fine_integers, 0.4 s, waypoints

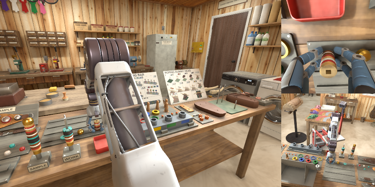R 866 -321 24, 0 1 -100, 56 83 1, 27, tips 18 -20 146, 18 23 146, -18 21 146, -18 -21 146. Base. Camera 291 111 468, 51 -80 -33, -84 -54 0
86612,-32131,2441,-9104,-30046,-173,2691,1836,-2034,14627,1842,2258,14642,-1842,2116,14613,-1842,-2080,14628,0,0,0

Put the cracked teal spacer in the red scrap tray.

85990,-30117,17054,-9112,-30060,-166,3208,1848,-2377,14725,1842,2495,14679,-1842,2344,14665,-1842,-2408,14683,5,19,-4
